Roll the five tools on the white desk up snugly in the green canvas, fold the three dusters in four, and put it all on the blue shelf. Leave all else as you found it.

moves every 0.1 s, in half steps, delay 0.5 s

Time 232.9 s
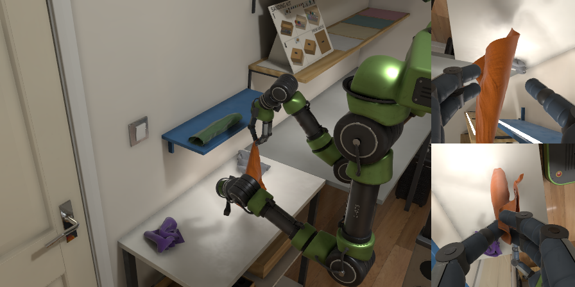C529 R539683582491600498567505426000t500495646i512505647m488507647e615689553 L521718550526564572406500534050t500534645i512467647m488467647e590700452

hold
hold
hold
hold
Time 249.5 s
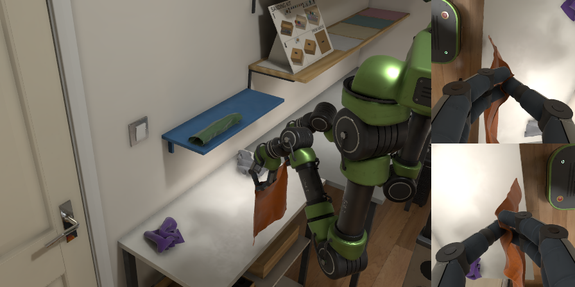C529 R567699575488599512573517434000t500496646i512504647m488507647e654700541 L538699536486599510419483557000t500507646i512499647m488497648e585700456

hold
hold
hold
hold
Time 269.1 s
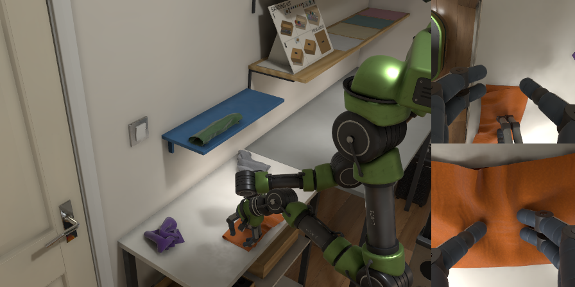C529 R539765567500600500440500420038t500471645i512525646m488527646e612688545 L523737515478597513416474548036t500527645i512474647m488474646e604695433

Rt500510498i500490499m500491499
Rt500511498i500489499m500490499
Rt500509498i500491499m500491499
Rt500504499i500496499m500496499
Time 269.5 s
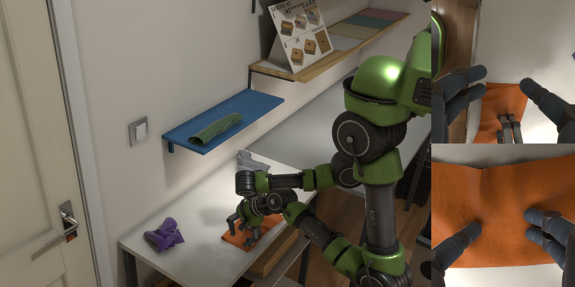C529 R539765567500600500440500420048t500467645i512532646m488533646e612688545 L523737515478597513416474548036t500527645i512474647m488474646e604695433

Rt500496501i500503501m500502501
Rt500490502i500509501m500508501
Rt500488502i500511501m500509501
Ri500509501m500508501
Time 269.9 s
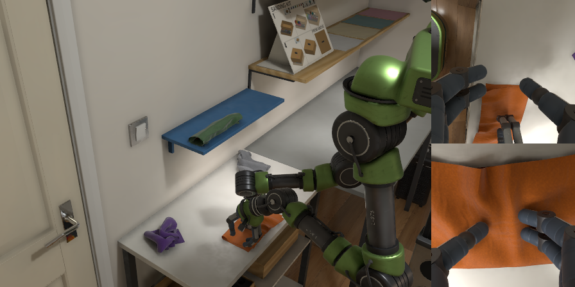C529 R539765566500600500440500420028t500478644i512522645m488524645e611688545 L523737515478597513416474548036t500527645i512474647m488474646e604695433

Ri500507501m500506501
Ri500506501
Rm500503501
hold
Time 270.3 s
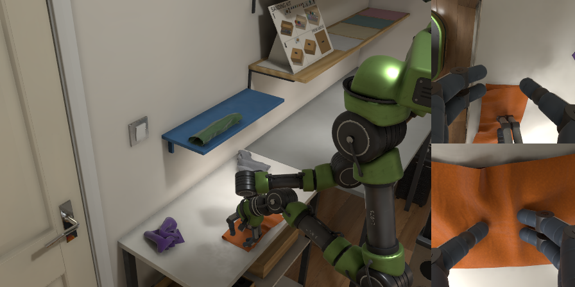C529 R539765567500600500440500420039t500471645i512527646m488528646e611688545 L523737515478597513416474548036t500527645i512474647m488474646e604695433

hold
hold
hold
R501496499i500501500m500501500 L503506511500502500500
R501492499 L504514524500504500500
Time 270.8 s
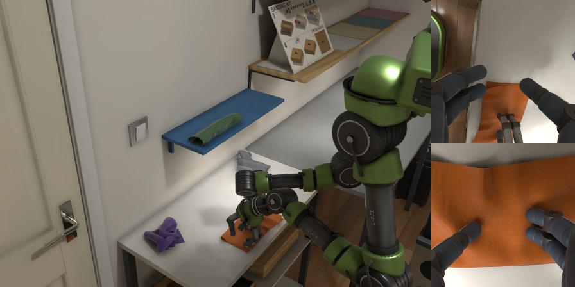C529 R539765567500600500440500420049t500467645i512534647m488533647e612688545 L523737515478597513416474548036t500527645i512474647m488474646e604695433

R501488499 L505522540500506500500
R501484501i500499500m500499500 L506526547500508500500
R503482500i500498500 L508530554500510500500
R503480500 L509532558500510500500
R503480500 L509534558500510500500
R506480500 L509534558501510499500
R513482502 L509532555501510499500
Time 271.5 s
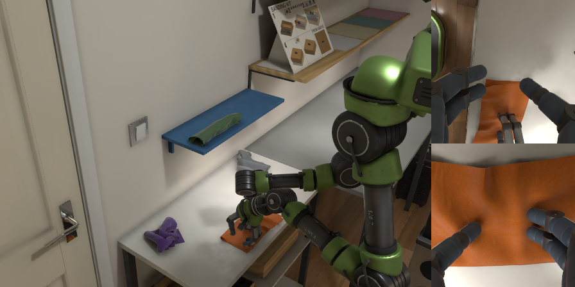C529 R539764566500600500440500420050t500467645i512534647m488534647e612688545 L523739519478597513417474550036t500527645i512474647m488474646e601696434

R521482502497498503500 L510530551501510501500
R535486505493496504500 L515530544
R548486506489492508500 L516526537501504501500
R559488509484490510500 L518526530
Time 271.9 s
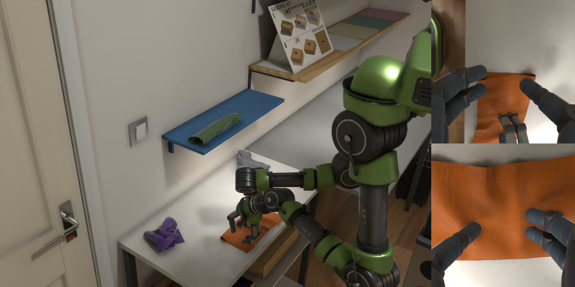C529 R539761566500600500440500420049t500467645i512533647m488533647e613689545 L524744528479597514420475554036t500527645i512474647m488474646e597697439

R566490508483488511500 L519524526
R571492510483488511500 L518524524
R568494510486490511500 L518526522
R561500508487490510500 L515530519
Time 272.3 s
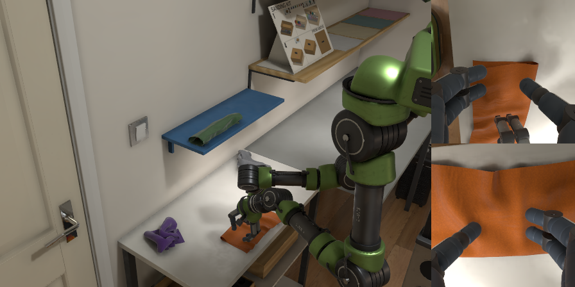C529 R542759567499600498441498419049t500467645i512533647m488533647e619692545 L525749536479597515423474558036t500527645i512474647m488474646e593698442

R551508506489492508500 L514532514
R537516503491494506500 L510532510
R525520503 L507530507
R514516500 L506524503
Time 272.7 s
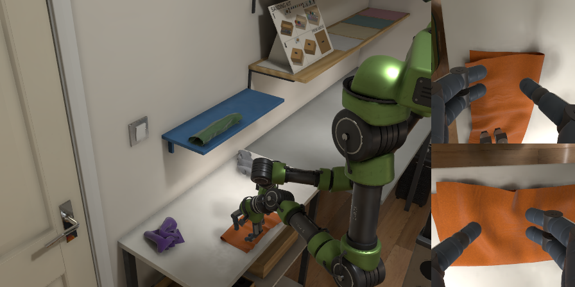C529 R552758568494599489447487416049t500467645i512533647m488533647e632697545 L528753540479597516423474558036t500527645i512474647m488474646e591699444

R508510500
hold
L501500499
hold
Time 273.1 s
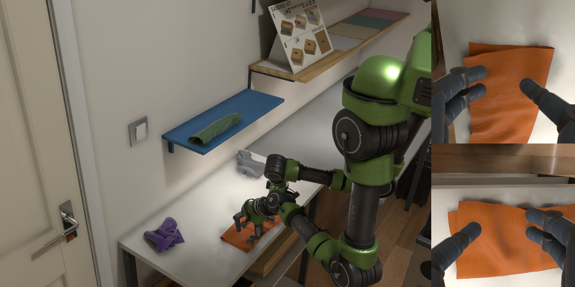C529 R559759569490598483451480415049t500467645i512533647m488533647e640698544 L530758542479597516423474558036t500527645i512474647m488474646e590699445

hold
R501504499 L501504499
R500510500 L501510499
R500514500 L501514499
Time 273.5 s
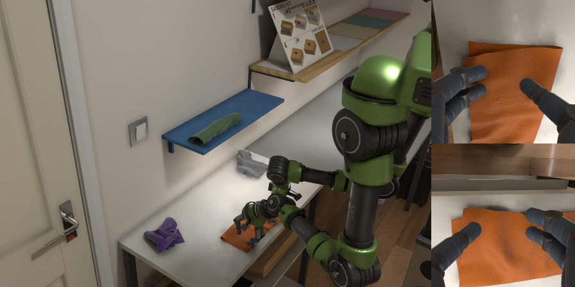C529 R560761570490598482451480415049t500467645i512533647m488533647e641698544 L530761543479597516423474558036t500527645i512474647m488474646e590699446

R501514499 L501514499
R501510499 L500510500
hold
hold
L501500499
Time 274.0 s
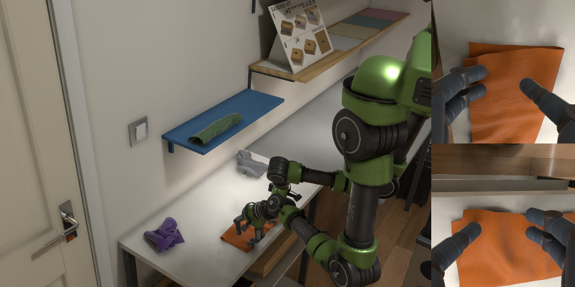C529 R560762570490598482451480415049t500467645i512533647m488533647e641698544 L530762543479597516423474558036t500527645i512474647m488474646e590699446

hold
hold
hold
R501500501
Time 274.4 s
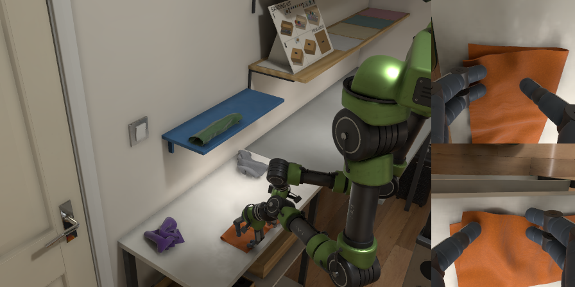C529 R560763569490598482451480415049t500467645i512533647m488533647e641698544 L530763543479597516423474558036t500527645i512474647m488474646e590699446

R501500504 L499498496
R503498509 L497498494
R504498510 L494498491
R504498513 L494500491
R504500513 L494500491
R505500514 L494498491
R504500513 L494498491
R504498510 L496498493
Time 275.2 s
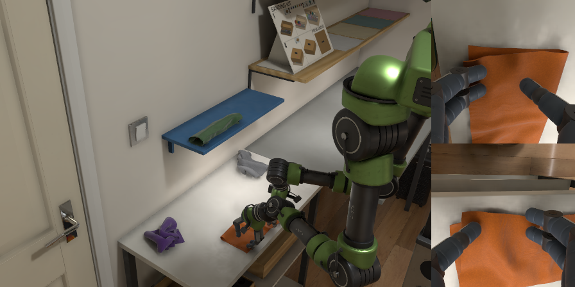C529 R560763571490598482451480415049t500467645i512533647m488533647e641698545 L529763542479597516423474558036t500527645i512474647m488474646e590699446

R503498509 L496498493
hold
hold
hold
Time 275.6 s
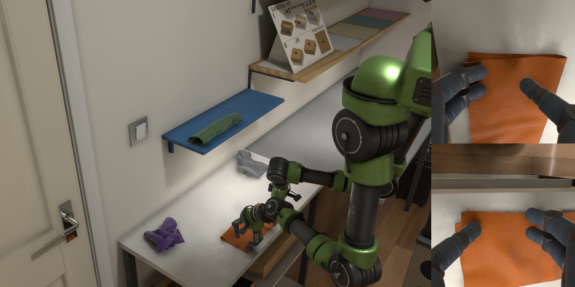C529 R561764573490598482451480415049t500467645i512533647m488533647e641698545 L528763541479597516423474558036t500527645i512474647m488474646e591699445

hold
R501488499t500502500i500498500m500498500 L499482496
R500478497t500505499i500495499m500495499 L494464491
R496468496t500501500i500498500m500498500 L488448481
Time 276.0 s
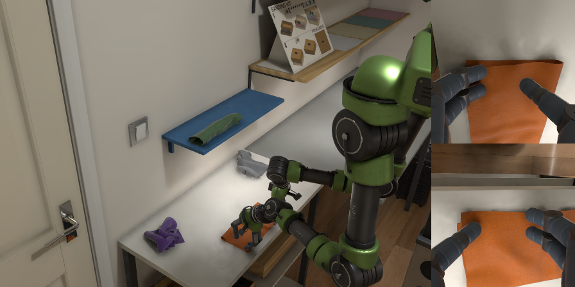C529 R561763574490598482451480415049t500467645i512533647m488533647e641698545 L527763540479597516423474558036t500527645i512474647m488474646e591699445

R490466493501500499500t500505499i500496499m500495499 L482444473499498499500
R480468486506500497500t500501500i500499500m500499500 L474448459499492499500
R471474478509500494500t500499501i500500501m500500501 L467454449499484499500
R462480473513500493500t500502500i500498500m500498500 L459462437497480497500
R457486470513500493500t500499501i500500501m500499500 L453466431497478497500
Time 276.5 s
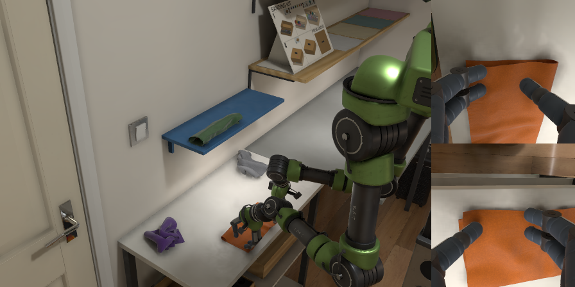C529 R561761574490598482451480415043t500470645i512530646m488530646e641698545 L527759539479597516423474558036t500527645i512474647m488474646e592699444

R451488467514500492500t500504499i500497499m500496499 L452472427499478496500
R450490465514500492500t500500501i500499500m500499500 L450474426497478497500
R450490465514500492500 L450474426497476497500
R451490464513500493500t500499500 L449474427497476497500
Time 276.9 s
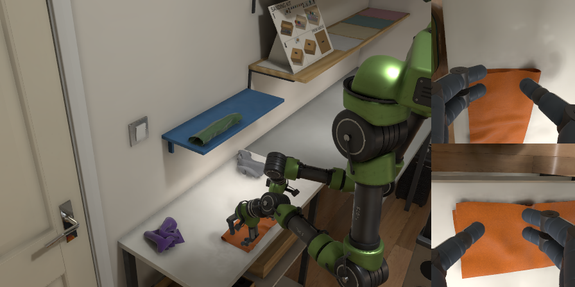C529 R557757571492599486451484414042t500470645i512529647m488529647e637698545 L522752532479597514419475553036t500527645i512474647m488474646e594698442

R448494461513500493500 L450474431497476497500
R447498457511502495500t500501500 L452474436497476497500
R443504452 L454472441497476497500
R441510448506504497500 L454472447499476499500
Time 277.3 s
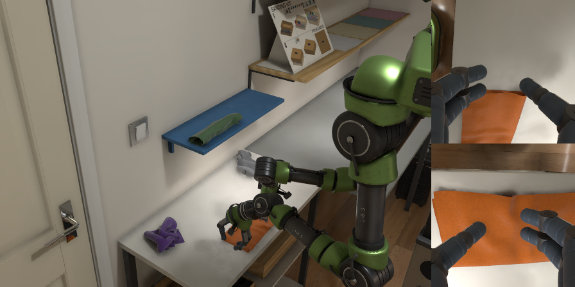C529 R549755566497600494450493414038t500472646i512527646m488527646e628695544 L514748520480597511413478544036t500527645i512474647m488474646e598698442

R439514442503506497500 L454472453499474499500
R437516441501508499500 L455474457499474499500
R437516441501508499500 L457474461499474496500
R442516442 L461474463499474496500
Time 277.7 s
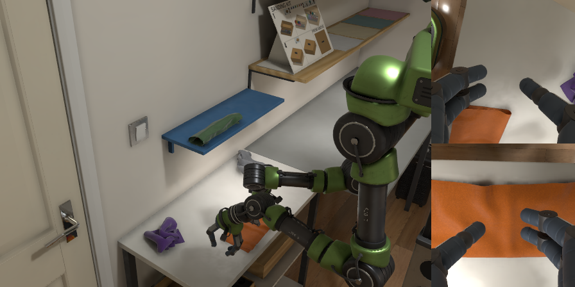C529 R541755560500600500450500414038t500472645i512527647m488527647e618691542 L506744510481598507408480532036t500527645i512474647m488474646e599698445

R448516450503506500500 L467478468497478497500
R458512457 L472480474499484499500
R474508473 L483486483500490500500
hold
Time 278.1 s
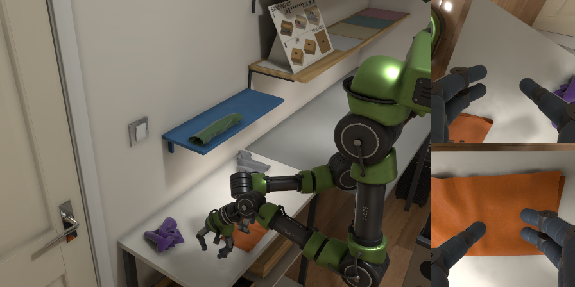C529 R531758551502600502447502415038t500472646i512527647m488527647e605684539 L499740503482598504404481520036t500527645i512474647m488474646e597699448

R497500494 L499494496
hold
hold
hold
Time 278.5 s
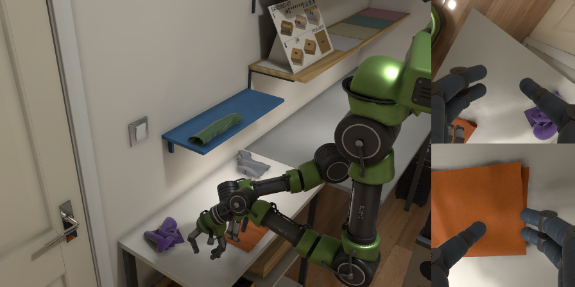C529 R523760544502600503445504417038t500472646i512527647m488527647e593675535 L494737498483599502402483510036t500527645i512474647m488474646e594699451

hold
hold
R504498501
L504498501
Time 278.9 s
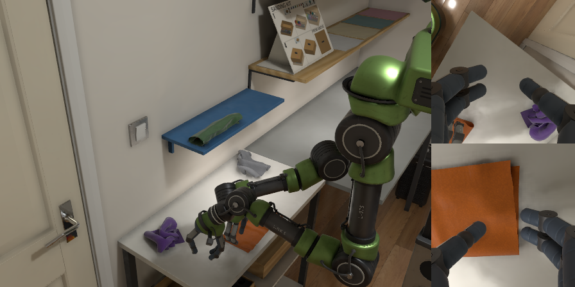C529 R522760543502600503444503417038t500472646i512527647m488527647e592674534 L493737498483599502402483509036t500527645i512474647m488474646e593699451

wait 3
R503502500
R503506500
R504512499
R506516500
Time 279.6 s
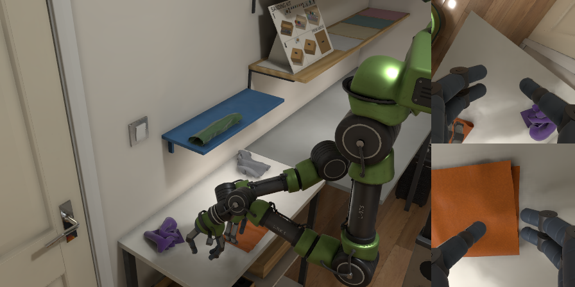C529 R523760543502600503445503417038t500472646i512527647m488527647e592674535 L493737498483599502402483509036t500527645i512474647m488474646e593699451

R506520500
R503520500
R503516500
R503512500
hold
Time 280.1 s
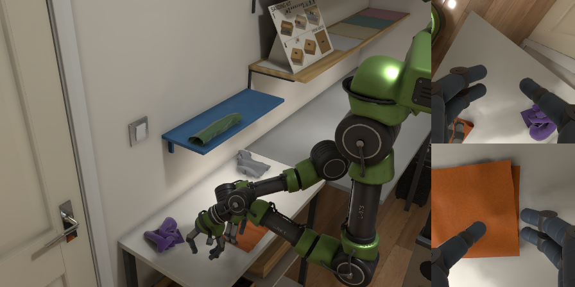C529 R523762543502600503445503417038t500472646i512527647m488527647e591673534 L493737498483599502402483509036t500527645i512474647m488474646e593699451

hold
hold
hold
R504500501t500501500
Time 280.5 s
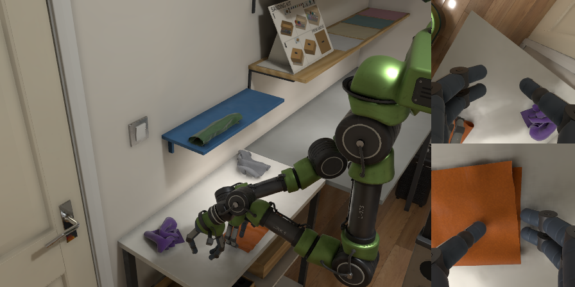C529 R523765543502600503445503417038t500472646i512527647m488527647e589671534 L493737498483599502402483509036t500527645i512474647m488474646e593699451

R504500504t500504499i500497500m500498500
R506500506t500508498i500495499m500495499
R507500507i500494499m500494499
R510500507t500509497i500492498m500492498
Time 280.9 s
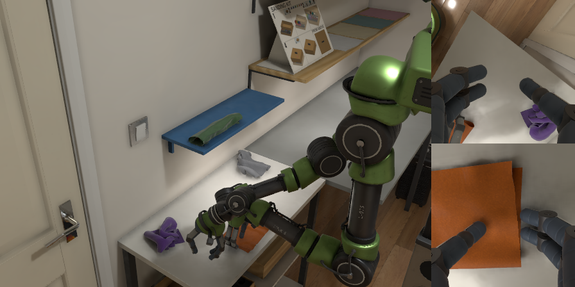C529 R523765543502600503445503417037t500472646i512527646m488526646e589671534 L493737498483599502402483509036t500527645i512474647m488474646e593699451

R508500506t500508498i500493499m500493499
R508498506i500494499m500494499
R506498506t500505499i500495499m500495499
R506498506t500504499i500495499m500495499
R507498507t500504499
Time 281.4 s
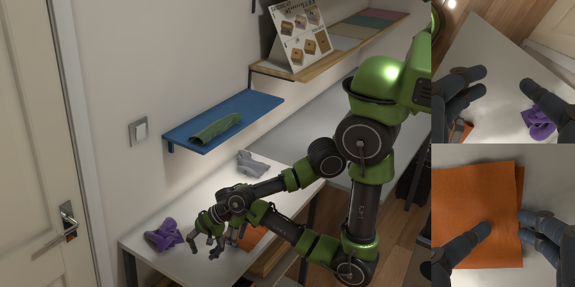C529 R523766544502600503445503417024t500480644i512522645m488521645e590672535 L493737498483599502402483509036t500527645i512474647m488474646e593699451

R508498506t500503500i500496500m500496500
R508498506t500503500
R507498504t500503500i500497500m500497500
R508498506t500503500i500497500m500496500
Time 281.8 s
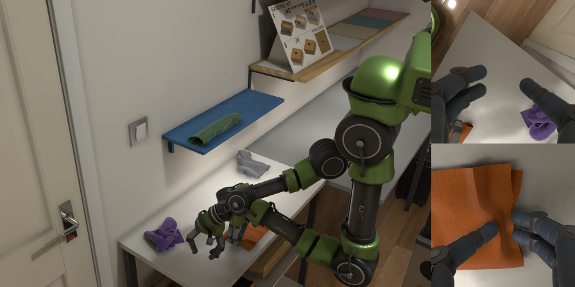C529 R524766545502600503444503417011t500487642i512516644m488515644e591673535 L493737498483599502402483509036t500527645i512474647m488474646e593699451

R506498506t500503500i500497500
R506498506i500497500m500497500
Rt500503500i500497499m500497499
Ri500496499m500496499
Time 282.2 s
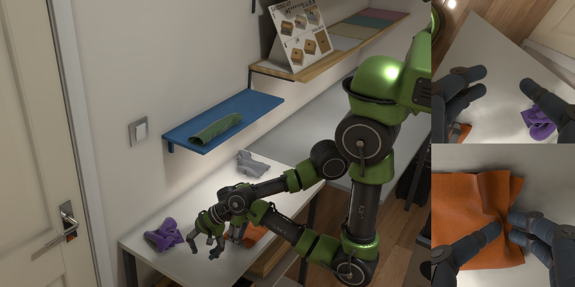C529 R525766546502600503445503417005t500490642i512512644m488512644e592674536 L493737498483599502402483509036t500527645i512474647m488474646e593699451

Rt500503499
hold
Rt500503499i500497499m500497499
R504500501
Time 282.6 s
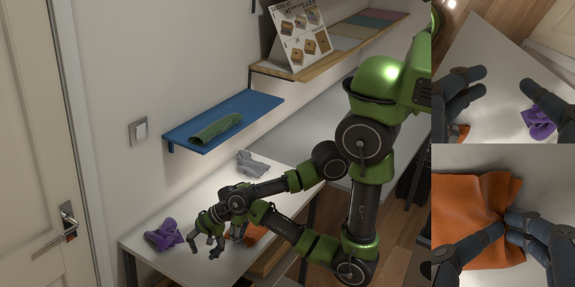C529 R525766547502600503445503417000t500493642i512509644m488509644e593675536 L493737498483599502402483509036t500527645i512474647m488474646e593699451

hold
hold
hold
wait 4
R506488503
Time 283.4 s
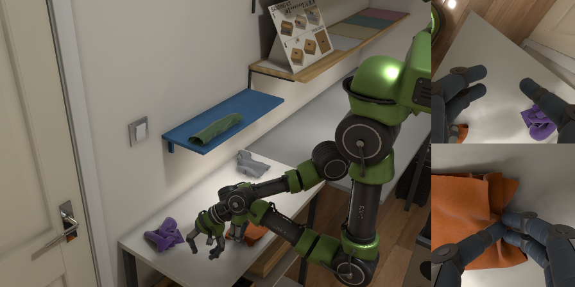C529 R525766547502600503445503417000t500495642i512507644m488506644e593675536 L493737498483599502402483509036t500527645i512474647m488474646e593699451

R507478504
R511466509i500497500m500498500
R514460512500498500500t500502500
R515456516501496499500m500498500
R517456517t500503499i500498499m500497499
R517456520501494499500t500496503i500501502m500501502
R518454522501494499500t500498503i500500502m500500502
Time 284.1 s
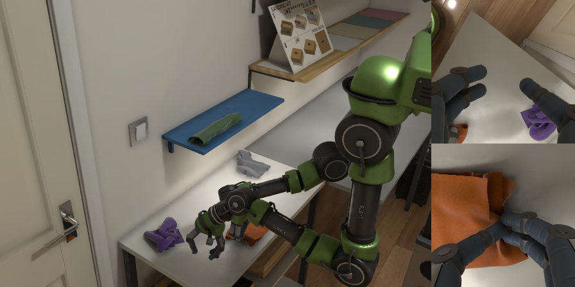C529 R526764547502600503445503417000t500496641i512506644m488506644e596678537 L493737498483599502402483509036t500527645i512474647m488474646e593699451

R518456522501494499500m500499502
R518458519501494499500t500498501i500501500m500501500
R517464517501494499500t500503499i500497499m500497499
Rt500508496i500493497m500493497
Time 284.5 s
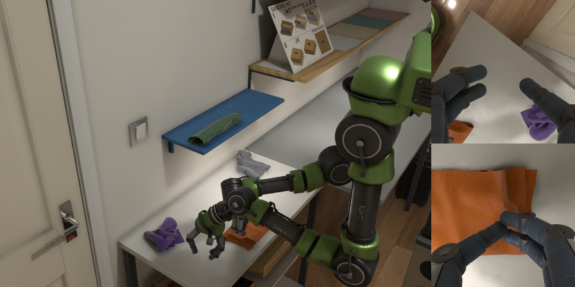C529 R527758550502600503446504416000t500496642i512506644m488505644e601682538 L493737498483599502402483509036t500527645i512474647m488474646e593699451

Rt500510496i500492497m500492497
Rt500507497i500494498m500494498
Rt500500501i500500501m500500501
Rm500500501
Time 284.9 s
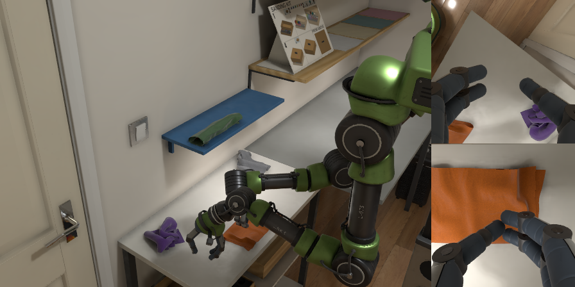C529 R530751553503600504449505414000t500493645i512506646m488506646e605685539 L493737498483599502402483509036t500527645i512474647m488474646e593699451

R508498506i500499500m500499500 L508498509500502500500
R521494522501496504500t500502499m500498499 L521500530500506500500
R536490537501490510500 L533500554499510499500m500499500
R549486553503484514500t500499500i500501500m500501500 L545502576499516496500
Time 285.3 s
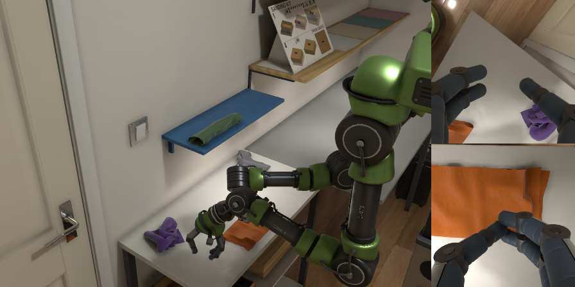C529 R531749554503600504450505414000t500495645i512505646m488504646e606685539 L493737498483599502402483509036t500527645i512474647m488474646e593699451

R558484560503480517500t500494500i500505500m500506500 L552502589499520496500t500501500i500499500
R563482567503478517500t500491500i500508500m500509500 L558504597499524493500
R565482570504478518500t500493500m500507500 L559504601499524493500
R568482573504478518500t500493500i500507500m500507500 L561504606499524493500
R570482575504478518500t500494500i500506500m500506500 L562504607500524494500t500501500i500499500m500499500
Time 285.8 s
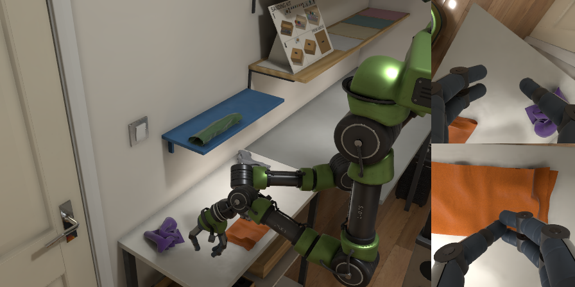C529 R534748558499600505453504412000t500495645i512505646m488504646e613689540 L497737504484599502402484513037t500527645i512474647m488474646e592699451

R570482575504478518500 L563506609500526494500
R570482572505478520500t500496500i500505500m500505500 L563506609500526494500i500499500
R567484569505478520500 L563508609499526493500m500499500
R565486565504478521500t500496500i500504500m500504500 L563510609499524493500t500501500i500499500
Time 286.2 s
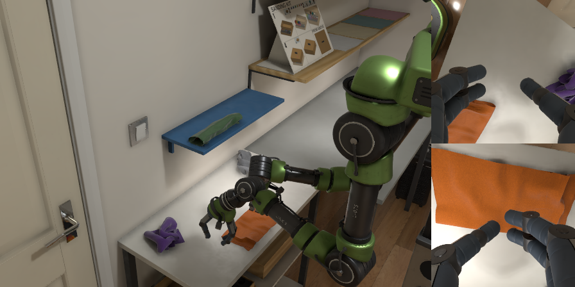C529 R543745569489599505464501407008t500487645i512512646m488512646e629696543 L505738520487599503404487525038t500528645i512473647m488473646e589700453

R564488563504476521500 L562514607497526494500
R561490560502476523500t500496500i500504500m500504500 L562518607497526494500i500499500m500499500
R560492559502474523500 L560520608499526496500
R560492556501474524500t500496500i500504500m500504500 L562522607497526494500t500501500i500499500m500499500
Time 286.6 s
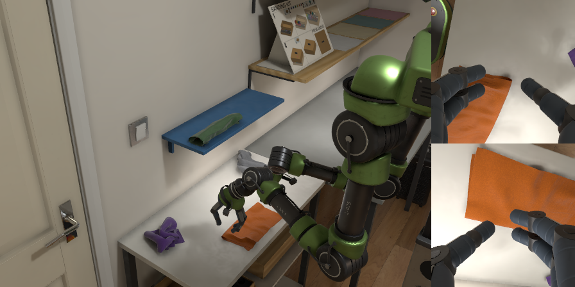C529 R553743581478597505475500403019t500481645i512517646m488518646e645699543 L515739537491599504408490538040t500529645i512472647m488472646e584700458

R559494555501474524500 L561522606497526494500
R557494553501476524500t500496500i500504500m500504500 L561524606497526494500m500499500
R557494553502476525500 L559524604499526496500
R556494552502476525500t500497500i500504500m500504500 L558528603499526496500t500501500i500499500m500499500
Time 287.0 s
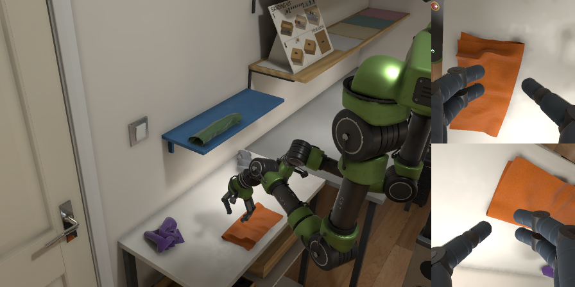C529 R563741591467594502488498401027t500477645i512521646m488521646e659700540 L524742554494600503414493551041t500530645i512472647m488472646e580699467

R554494550502476525500 L556530596499526496500
R550494549502476525500t500496500i500504500m500504500 L552534589497524494500
R546496545500476528500 L547540577497522494500
R540496542500478528500i500503500 L541544563497518494500
